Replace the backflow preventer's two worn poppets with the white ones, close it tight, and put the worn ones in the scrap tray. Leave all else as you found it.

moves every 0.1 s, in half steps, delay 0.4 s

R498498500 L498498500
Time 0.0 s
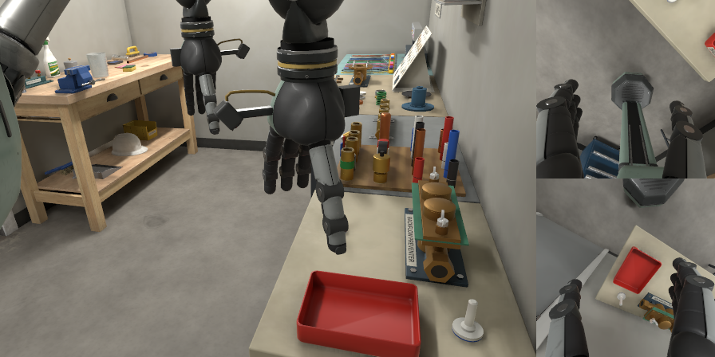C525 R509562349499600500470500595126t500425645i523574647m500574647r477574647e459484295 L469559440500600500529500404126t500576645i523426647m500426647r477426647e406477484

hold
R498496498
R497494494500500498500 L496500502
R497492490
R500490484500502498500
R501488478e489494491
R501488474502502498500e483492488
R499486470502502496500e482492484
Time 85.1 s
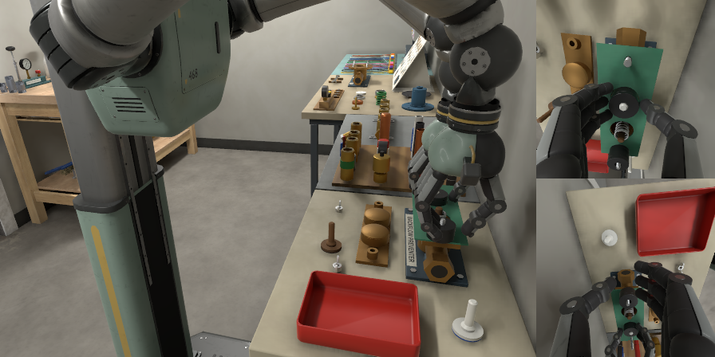C525 R563585372498600502404497529026t500477645i523521647m500521647r477521646e500484344 L580598421495600501595505471048t500532645i523472646m500466647r477472646e552495483

Li500499500r500499500
hold
hold
hold
hold
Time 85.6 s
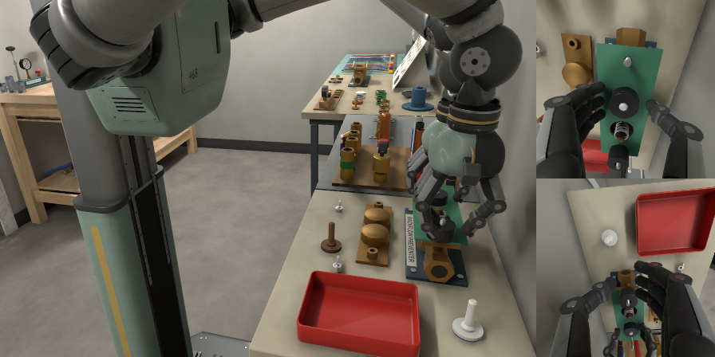C525 R563585372498600502404497529026t500477645i523521647m500521647r477521646e500484344 L580598421495600501595505471059t500539645i523463646m500462647r477463646e552495483

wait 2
L498480502
L496460500
L492452483500500498500
L486458464498500496500t500498500i500501500m500502499r500502500
L480474447498500496500t500495500i500505500m500505499r500505500
L479488437500500496500m500505500
L482498446500500496500t500495500i500505500m500505500r500505500
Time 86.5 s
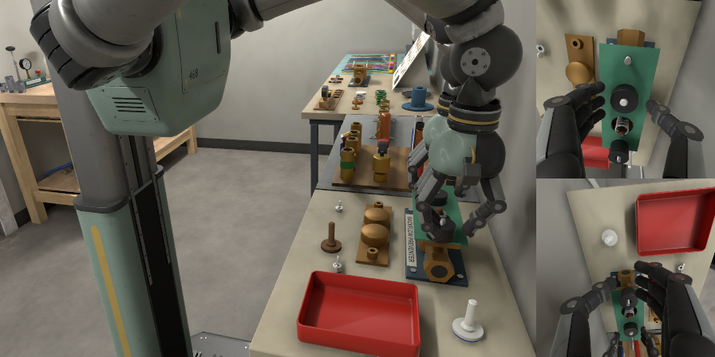C525 R563585372498600502404497529026t500477645i523521647m500521647r477521646e500484344 L579594421495600501595505471059t500539645i523462646m500462647r477463646e552493484

L486500462t500495500i500505500m500504500r500505500
L492498483t500495500i500505500m500505500r500505500
Lt500499500i500500501m500500501r500500501
Lt500496499i500501500m500502500r500502500
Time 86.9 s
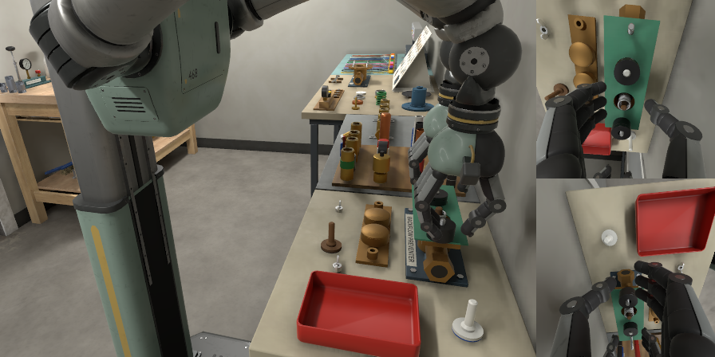C525 R563585372498600502404497529026t500477645i523521647m500521647r477521646e500484344 L576588410498600501596503471053t500536645i523465646m500465646r477466646e548491475

L498500504t500499500i500501500
Lt500498500
Lt500495499i500503499m500503499r500503499
L498500504t500499500i500501500m500501500r500501500
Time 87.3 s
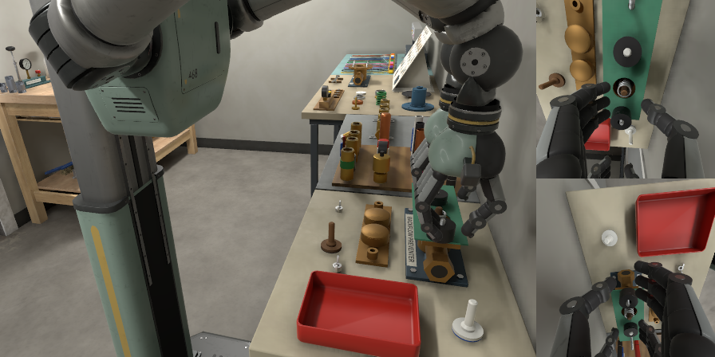C525 R563585372498600502404497529026t500477645i523521647m500521647r477521646e500484344 L574588404499600501596502471044t500532645i523470646m500470646r477470647e546492470

L496516504t500498500i500501500m500501500r500501500
L494532503t500501501e503518494
L496538504e503520494
L498536504t500499500i500501500m500501500r500501500
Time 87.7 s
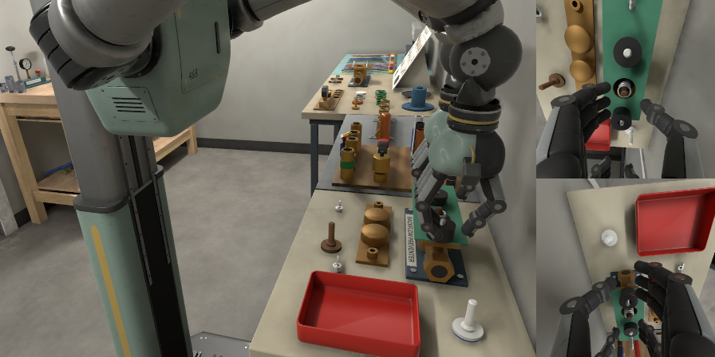C525 R563585372498600502404497529026t500477645i523521647m500521647r477521646e500484344 L574588404499600501596502471041t500530645i523471646m500471646r477471646e546492470

L498528502t500495500i500505500m500504500r500505500
L498516502t500492500i500508500m500508500r500508500
L500506504t500489500i500511500m500510500r500510500
Lt500498500i500503500m500504500r500503500
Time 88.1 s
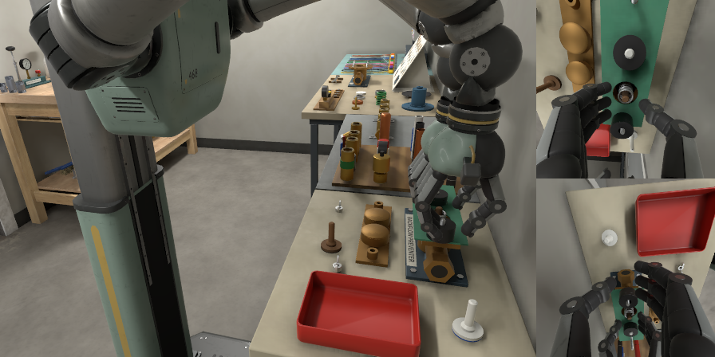C525 R563585372498600502404497529026t500477645i523521647m500521647r477521646e500484344 L574594404499600501596502471040t500529645i523472646m500472646r477472646e547494470

L498500504t500496499i500501500r500501500
Lt500495498i500501499m500501499r500501499
Lt500493498m500502499
Lt500493498i500503499m500504499r500503499
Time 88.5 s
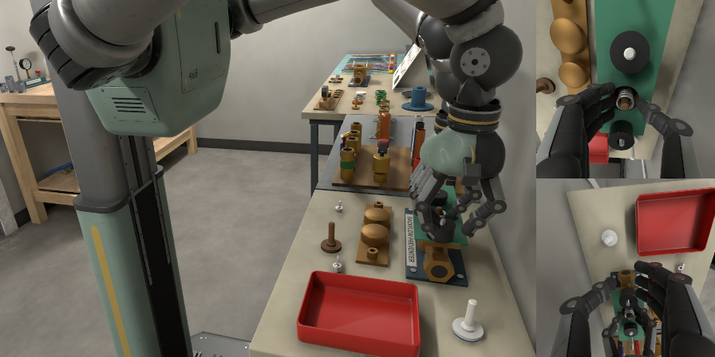C525 R563585372498600502404497529026t500477645i523521647m500521647r477521646e500484344 L574598404499600501596501471028t500523645i523478646m500478646r477479646e547497469

Lt500493498m500505499r500503500
Li500502500m500506499
Li500502500
Lm500508498r500502500
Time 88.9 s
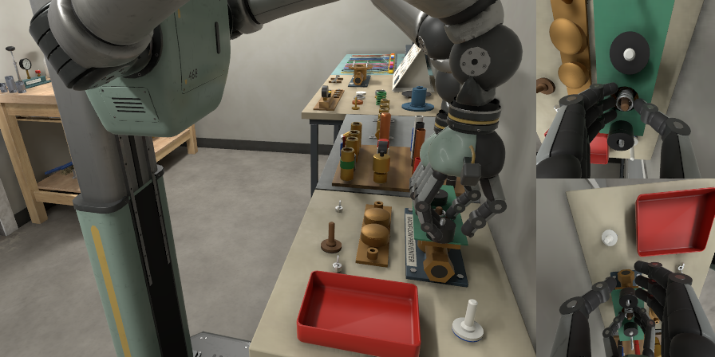C525 R563585372498600502404497529026t500477645i523521647m500521647r477521646e500484344 L574598404499600501596501471024t500520644i523481646m500478646r477481646e548497469

Lt500495499
L498500504i500501500
hold
Li500501500m500509498
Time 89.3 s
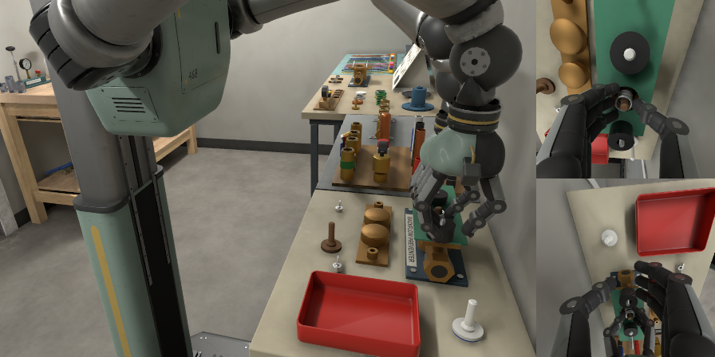C525 R563585372498600502404497529026t500477645i523521647m500521647r477521646e500484344 L574598404499600501596502471023t500518644i523483645m500477647r477484646e548497469

Lt500494498i500501500r500501500
hold
L500486504
L500464504
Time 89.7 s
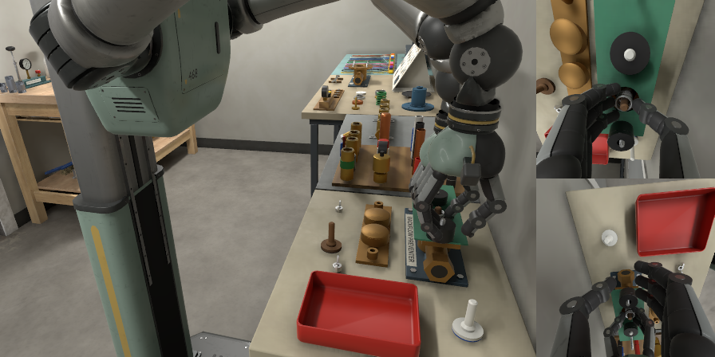C525 R563585372498600502404497529026t500477645i523521647m500521647r477521646e500484344 L574598404499600501596501471023t500518644i523484645m500478646r477485646e548497470

L498444502
L498436502
R501498512 L502436516
R506500531502500502500 L511444544
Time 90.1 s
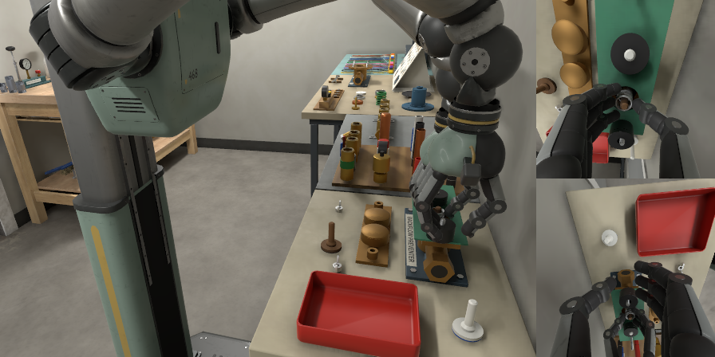C525 R563585372498600502404497529026t500477645i523521647m500521647r477521646e500484344 L574597405498600501596502471023t500518644i523485645m500478647r477486646e548497470

R514504552501500506500 L520460571
R522508571501500508500 L525478594
R527510584503500510500 L528490602
R526508588503500510500 L527496600e511488578
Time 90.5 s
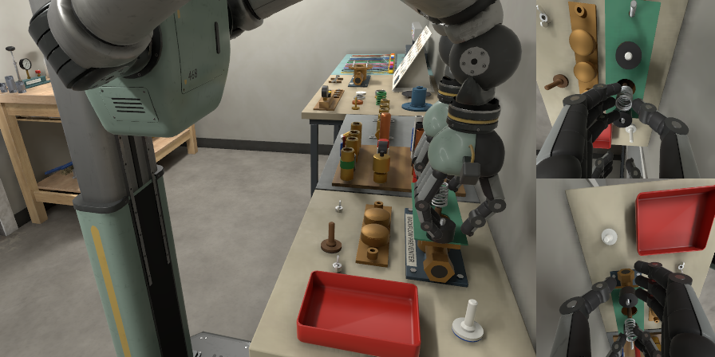C525 R563585373498600502404497529026t500477645i523521647m500521647r477521646e500484344 L574583407499600501596501471022t500518644i523485645m500478647r477486646e546489472

R525508583503500510500 L520498585e507490565
R521508577503500508500 L515498564500500500500e505496547
R515506560503500506500 L508500537e501500524
R511504544504500504500
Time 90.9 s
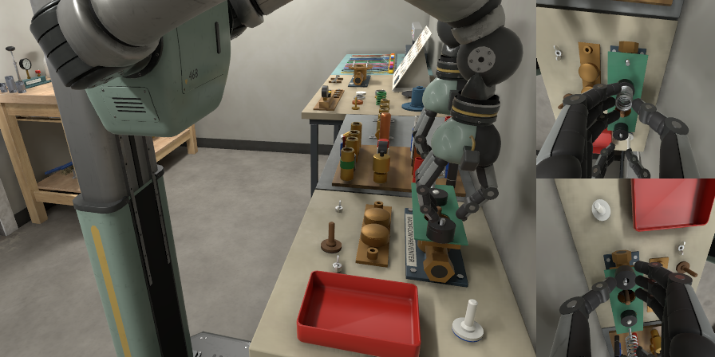C525 R569587388490599504405490529026t500477645i523521647m500521647r477521646e509487355 L581579426499600500596501471022t500518644i523485645m500478647r477486646e550484489

R507502527502500502500 L498498500
hold
hold
hold
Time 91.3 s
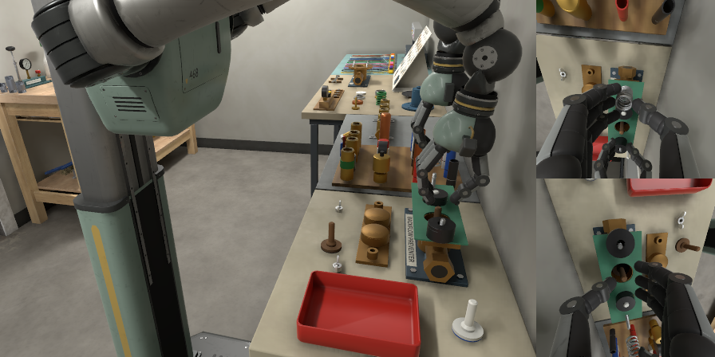C525 R573589404484599506406483529026t500477645i523521647m500521647r477521646e517491371 L584579439499600500596501471022t500518644i523485645m500478647r477486646e550482501

hold
hold
hold
hold
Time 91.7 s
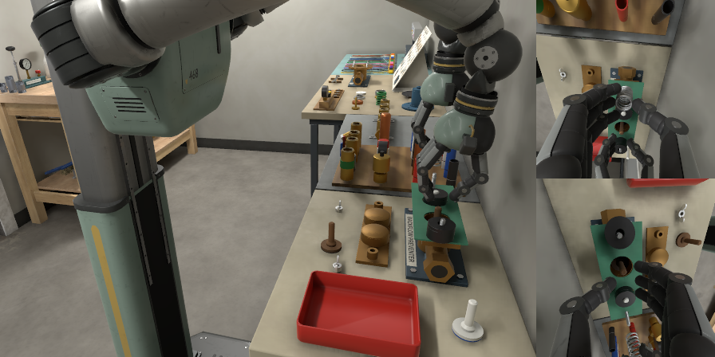C525 R574589406483598506406482529026t500477645i523521647m500521647r477521646e518493376 L584579438499600500596501471022t500518644i523485645m500478647r477486646e550482501

L496498498
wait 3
R496514500
R496528502
R496534500 L498498500
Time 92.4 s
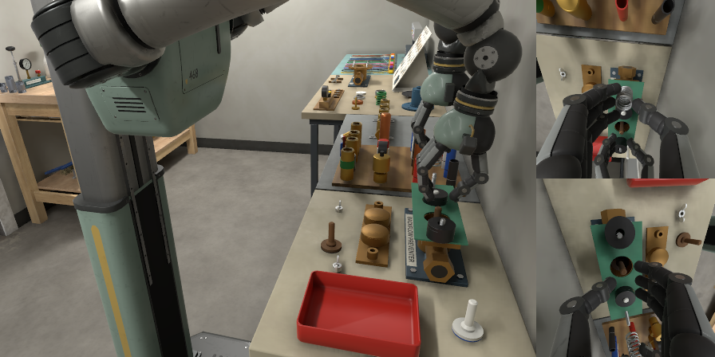C525 R574589406483598506406482529026t500477645i523521647m500521647r477521646e518493375 L584579438499600500596501471022t500518644i523485645m500478647r477486646e550482501

R498530500500500500500t500501500i500498500m500498500r500499500
R496522500t500504500i500495500m500495500r500496500
R496514500m500495500
R496506500t500504500i500495500m500495500r500496500 Lt500495499i500501500m500510497
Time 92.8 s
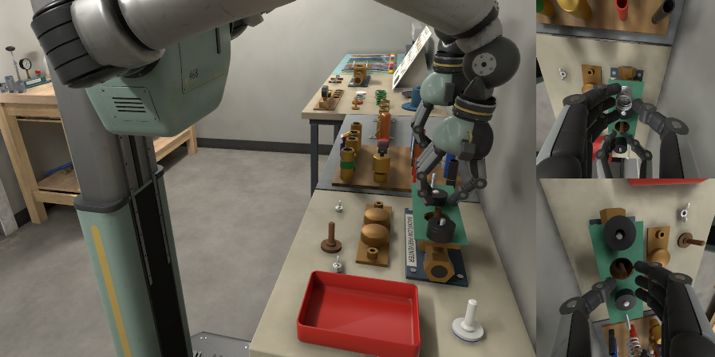C525 R574592406483598507406482529026t500477645i523521647m500521647r477521646e519495375 L584579438499600500596501471022t500518644i523485645m500478647r477486646e550482501

Rt500504500i500495500m500495500r500495500
Rt500504500i500495500m500495500
Rt500504500i500495500m500495500r500495500
Rt500504500i500496500m500496500r500495500
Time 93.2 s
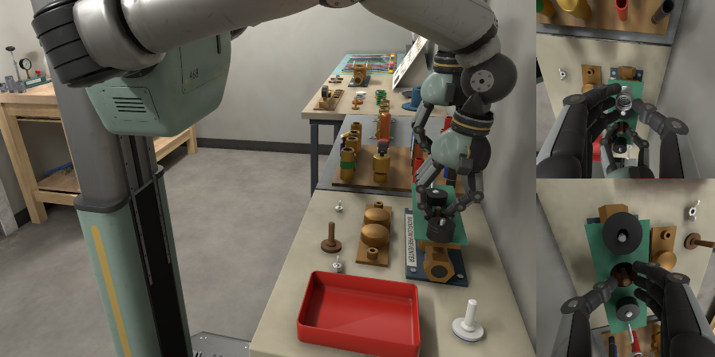C525 R574598406483598507406482529021t500480645i523518647m500518647r477518646e520498375 L584579438499600500596501471022t500518644i523485645m500478647r477486646e550482501

Rt500504500 Lt500493498r500501500
Rt500501500i500499500r500501500
Rt500503498i500498499m500497498r500500499
Rt500505498m500496498r500499499
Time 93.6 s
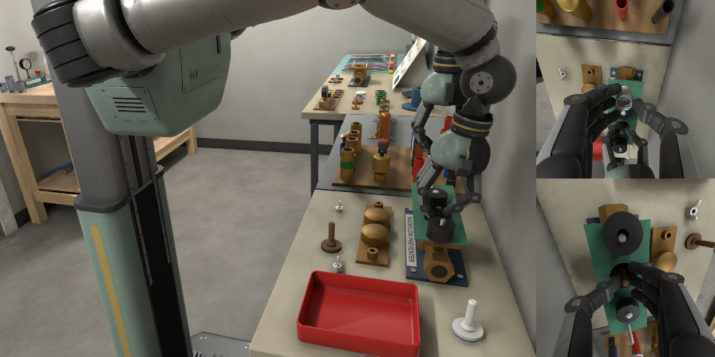C525 R574598406483598507406482529011t500484645i523512647m500513647r477513646e520498375 L584579438499600500596501471023t500519645i523486645m500478647r477486646e550482501

Rt500506498i500497499m500495498r500497499
R496496500
R496478500m500494498
R496456500
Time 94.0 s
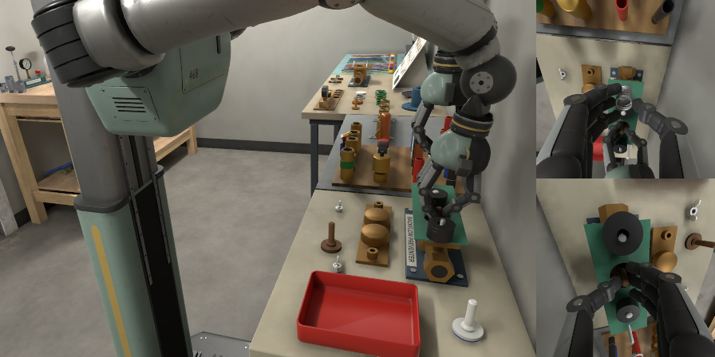C525 R574598406483598507406482529009t500485645i523510646m500512647r477511646e520498375 L584579438499600500596501471022t500518645i523486645m500478647r477487645e550482501

R496442502t500505498i500499500m500493498r500499500
R489440505
R466448518
R438460531t500506498i500499500r500499500
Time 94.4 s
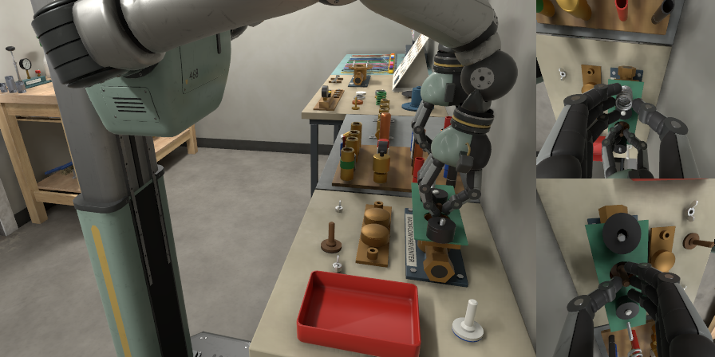C525 R574595406483598507406482529008t500487644i523507646m500512647r477509645e519497375 L584579438499600500596501471022t500518645i523486645m500478647r477487645e550482501

R423478539e482476468
R414492546m500492498e485486470
R412506548t500506498i500499499m500491497r500499500e493500475
R416518547
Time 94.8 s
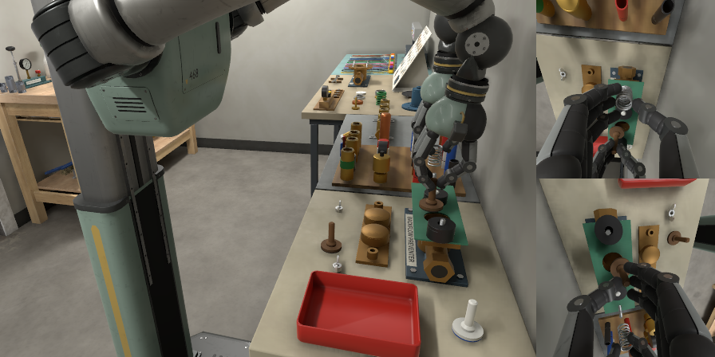C525 R569583409483598506406482529008t500487644i523507646m500512647r477508645e517489373 L584579438499600500596501471022t500518645i523486645m500478647r477487645e550482501

R420530547
R422542543i500499500
R431556538
R444568532
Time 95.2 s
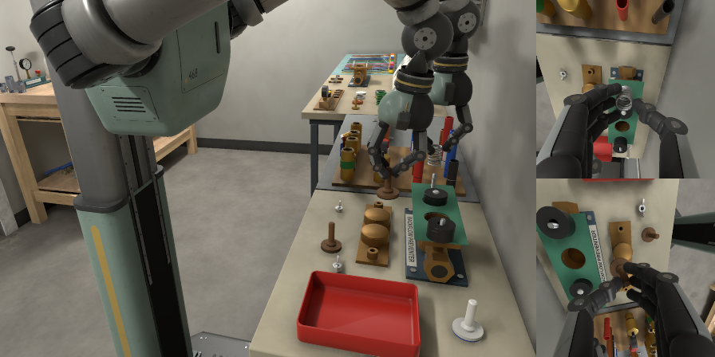C525 R551583419484598506406482529007t500487644i523506645m500512648r477507645e513486365 L584579438499600500596501471022t500518645i523486645m500478647r477487645e550482501

R463574520
R479570510t500505498
R490552503i500501500e509530507
R496532502t500504499m500493498
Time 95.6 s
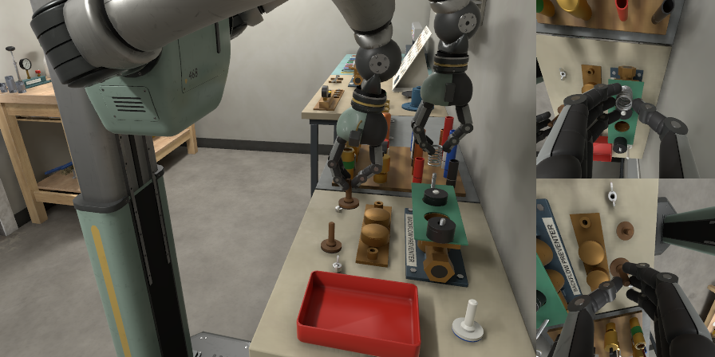C525 R535594428483598506406482529007t500487644i523505645m500512648r477507645e515492363 L584579438499600500596501471022t500518645i523486645m500478647r477487645e550482501

R498514500t500501499i500501500m500498499
R498504500t500499500m500501500
Rr500501500
R498500500t500499500i500501500m500501500r500502500
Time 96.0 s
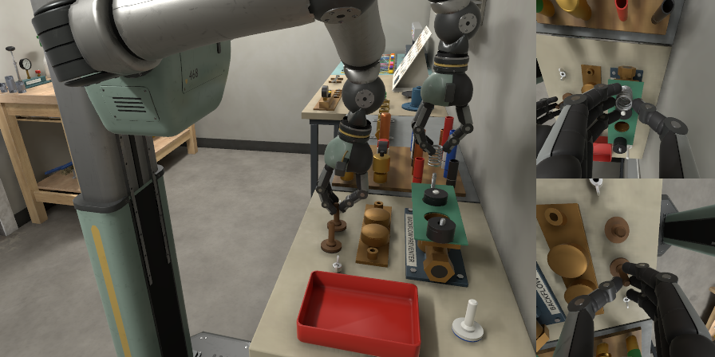C525 R532607430483598506406482529007t500487644i523505645m500512648r477507645e518501365 L584579438499600500596501471022t500518645i523486645m500478647r477487645e550482501

Rt500499500i500502500m500501500
Rt500497500i500504500m500503500r500504500
Rt500493500i500510501m500506500r500509501
Rt500491500i500513501m500507499r500511501
Rt500494500r500510501
Ri500507501m500503499
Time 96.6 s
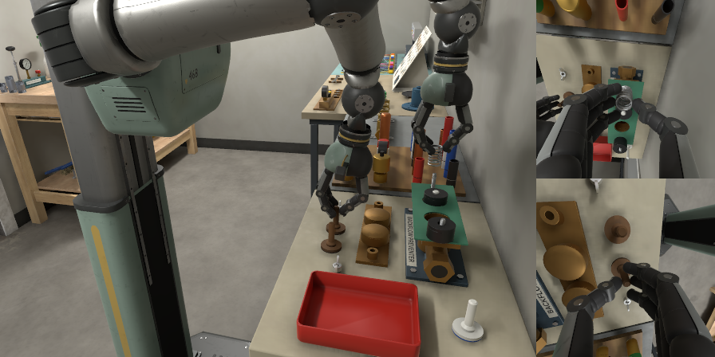C525 R532609431483598507406482529011t500486645i523506645m500514648r477508645e518503366 L584579438499600500596501471022t500518645i523486645m500478647r477487645e550482501

R498496500
R498478500t500499500i500502501
R498458496500502500500
R507450477500510500500i500501500
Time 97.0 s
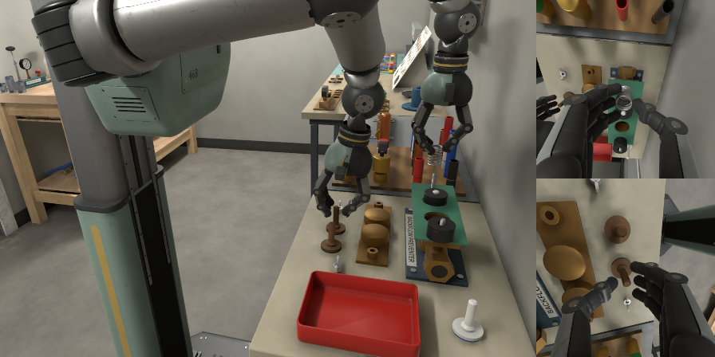C525 R532609431483598507406482529024t500479645i523517646m500520647r477518646e518503366 L584579438499600500596501471022t500518645i523486645m500478647r477487645e550482501

R519454454500520500500
R530464433500528500500
R536476420500532500500
R538486414500534502500
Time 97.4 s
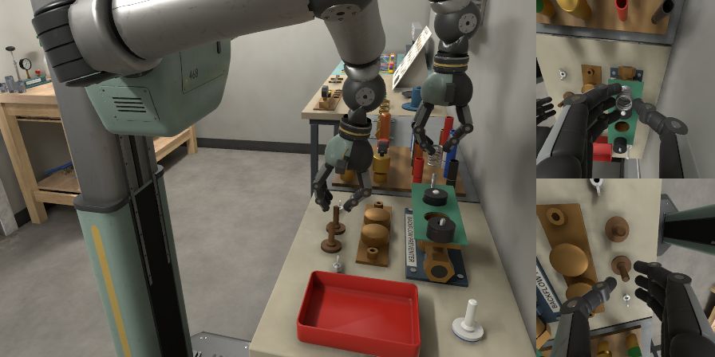C525 R532604430483598507406482529026t500478645i523520647m500521647r477520646e517500365 L584579438499600500596501471022t500518645i523486645m500478647r477487645e550482501

R538490414500534502500e471498452
R538492414500534500500e473498459
R540492414498534500500
R538496416498534500500
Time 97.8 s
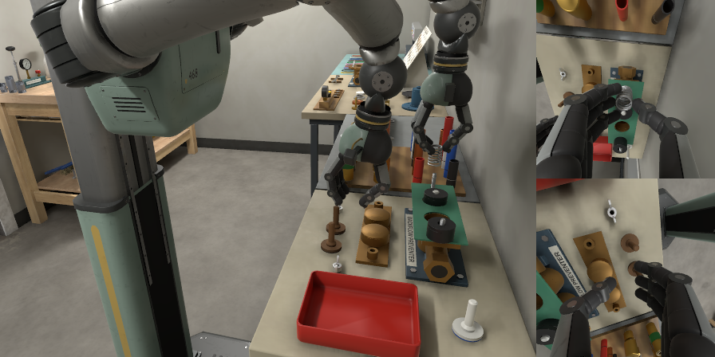C525 R538596417485598510414482547026t500477645i523521647m500521647r477521646e511496353 L584579438499600500596501471022t500518645i523486645m500478647r477487645e550482501

R538498416500534500500
R538500414500534500500
R538500416498532500500
R538502418498532500500
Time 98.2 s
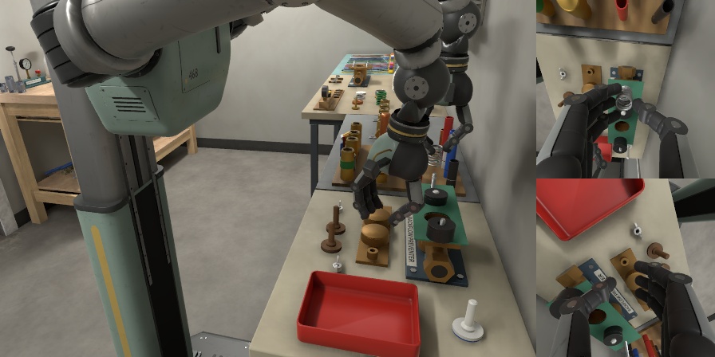C525 R548595398487598514429481568026t500477645i523521647m500521647r477521646e505496343 L584579438499600500596501471022t500518645i523486645m500478647r477487645e550482501

R538504418500534500500
R535510422500532500500
R533512427498530500500
R524514446498522500500
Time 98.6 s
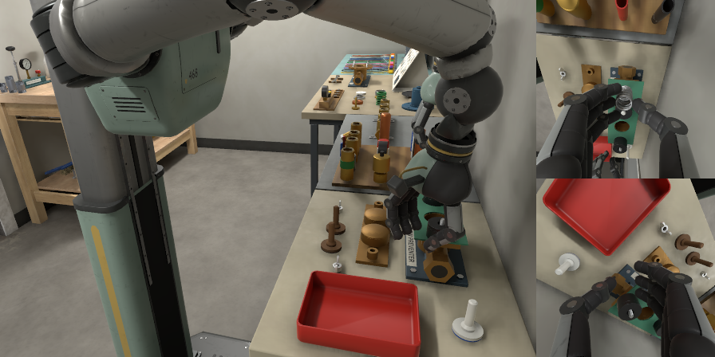C525 R557595379490598516449481584026t500477645i523521647m500521647r477521646e500498337 L584579438499600500596501471022t500518645i523486645m500478647r477487645e550482501

R516516466498516500500
R506510487
R500502498
hold
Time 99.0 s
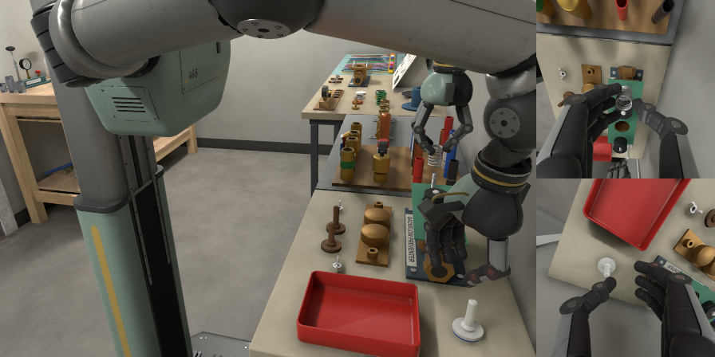C525 R565597361494598519471480594026t500477645i523521647m500521647r477521646e500502335 L584579438499600500596501471022t500518645i523486645m500478647r477487645e550482501

hold
hold
R498498504500502498500
R498500504
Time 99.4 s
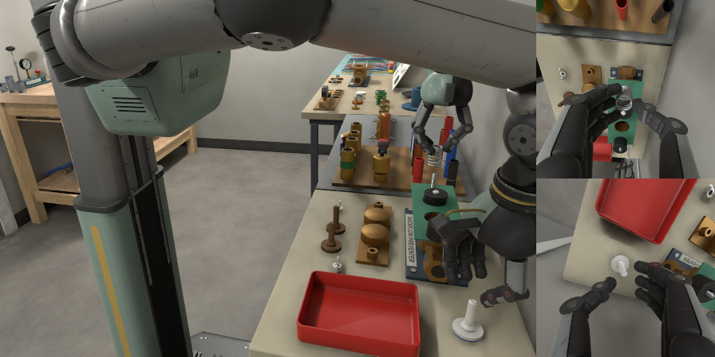C525 R568600356495598518478481596026t500477645i523521647m500521647r477521646e501504335 L584579438499600500596501471022t500518645i523486645m500478647r477487645e550482501

R500512502500500500500e511504511
R502526504
R502532504
R500532502t500501500i500498500m500498500r500499500
R498522502t500505500i500495500m500495500r500495500
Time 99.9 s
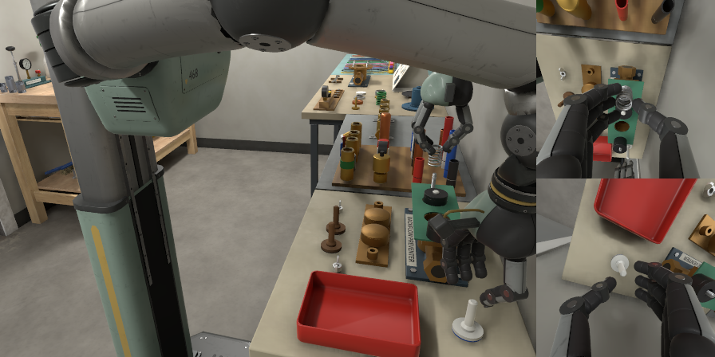C525 R568600357496598518478481596026t500477645i523521647m500521647r477521646e500504335 L584579438499600500596501471022t500518645i523486645m500478647r477487645e550482501

R496514502
R498504502i500495500m500495500r500495500
Rt500505500i500495500m500495500r500495500
Rt500505500i500495500m500495500r500495500
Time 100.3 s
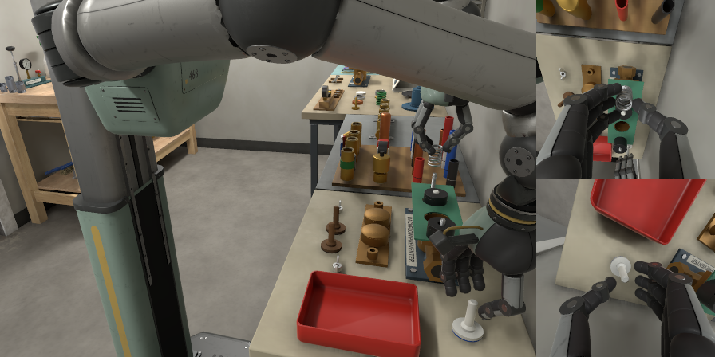C525 R569607357495598518478481596026t500477645i523521647m500521647r477520646e502507336 L584579438499600500596501471022t500518645i523486645m500478647r477487645e550482501

Ri500495500m500495500r500495500
Rt500505500i500496500m500496500
Rt500502499i500499499m500498499r500499499
Rt500505498i500499499m500497498r500499499
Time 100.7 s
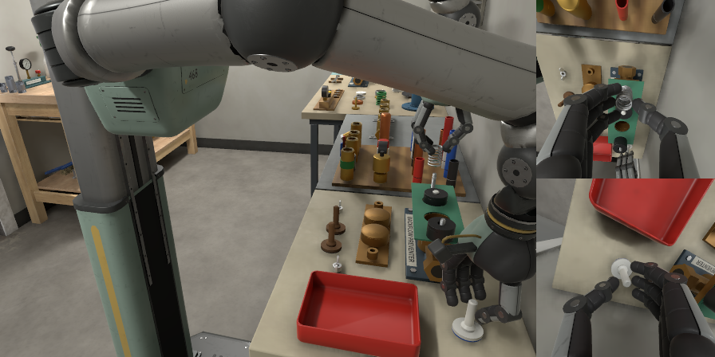C525 R569609357496598518478481596016t500482645i523515647m500516647r477515646e502508336 L584579438499600500596501471022t500518645i523486645m500478647r477487645e550482501

Rt500507497i500498499m500495498r500498499
hold
Ri500497499m500494498r500497499
R498494502t500506498m500493498
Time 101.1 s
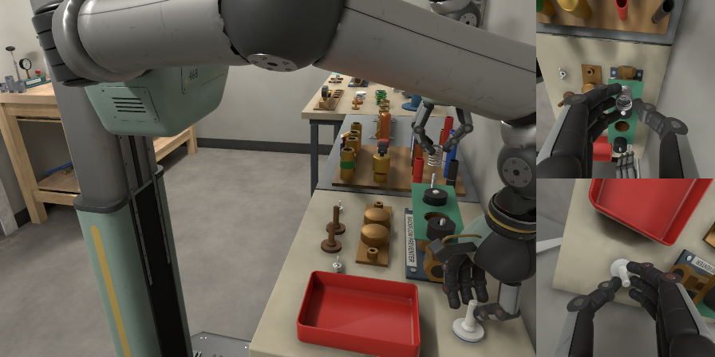C525 R569609357496598518478481596009t500486645i523510647m500513647r477511646e502508336 L584579438499600500596501471022t500518645i523486645m500478647r477487645e550482501

R496474504
R491448505500498500500
R486428513500486500500i500499500m500492497r500499500
R485422522500474500500
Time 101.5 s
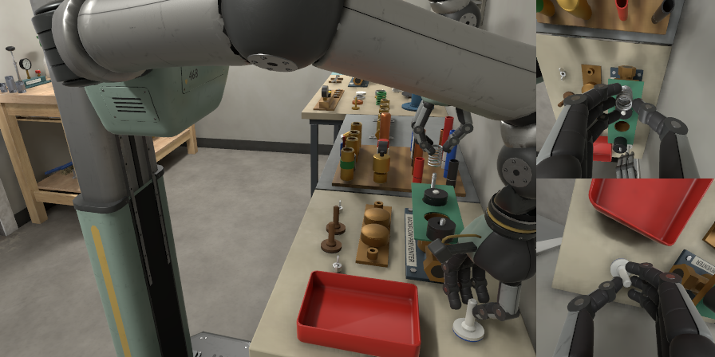C525 R569609357496598518478481596008t500488644i523509645m500513647r477509645e502508336 L584579438499600500596501471022t500518645i523486645m500478647r477487645e550482501

R488422533500466500500m500491497
R491426543500464500500
R496434556500464500500e517450542
R501442564500464500500e522454551 Lt500494498i500501500m500511497
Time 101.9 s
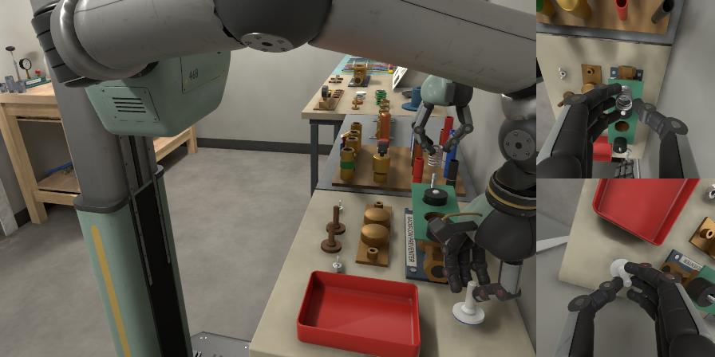C525 R567599358495598518473481595008t500488644i523507645m500514647r477507645e500503335 L584579438499600500596501471022t500518645i523486645m500478647r477487645e550482501

R504452571500464500500e530470556
R507462577500464500500e531478560
R509474580500464500500
R513484582500462500500
